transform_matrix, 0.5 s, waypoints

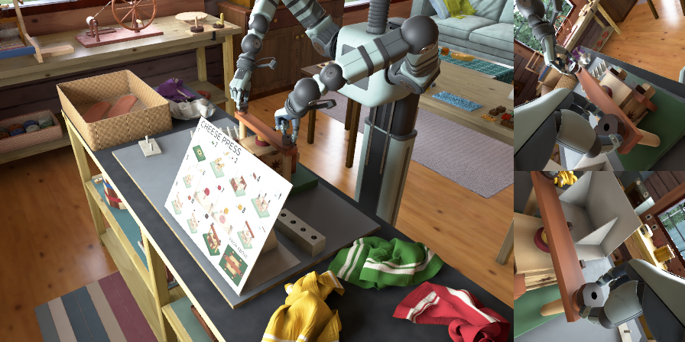R 497 -135 1035, 0 0 -100, 86 51 0, 19, tips 12 18 104, 14 61 106, 5 38 52, -8 35 47. L 496 133 1038, 1 0 -100, 4 100 0, 20, tips 16 -15 105, 13 -58 105, 6 -38 53, -9 -36 47. Base. Camera 1144 1017 1633, -44 -71 -55, -85 52 0
right matrix: -0.511 0.860 -0.002 0.497 0.860 0.511 0.001 -0.135 0.001 -0.001 -1.000 1.035; gripper: 0.019; thumb: 0.012 0.018 0.104; index: 0.014 0.061 0.106; middle: 0.005 0.038 0.052; ring: -0.008 0.035 0.047
left matrix: -0.999 0.041 0.006 0.496 0.041 0.999 -0.003 0.133 -0.006 -0.003 -1.000 1.038; gripper: 0.020; thumb: 0.016 -0.015 0.105; index: 0.013 -0.058 0.105; middle: 0.006 -0.038 0.053; ring: -0.009 -0.036 0.047
base: 0.000 0.000 0.000

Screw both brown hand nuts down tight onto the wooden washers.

right matrix: 0.539 0.842 -0.001 0.497 0.842 -0.539 0.000 -0.133 -0.001 -0.001 -1.000 1.034; gripper: 0.004; thumb: 0.016 0.040 0.097; index: 0.016 0.037 0.098; middle: 0.006 0.037 0.053
left matrix: -0.418 0.908 0.007 0.497 0.908 0.418 -0.004 0.136 -0.007 0.005 -1.000 1.037; gripper: 0.005; thumb: 0.012 -0.040 0.097; index: 0.016 -0.037 0.098; middle: 0.006 -0.038 0.052
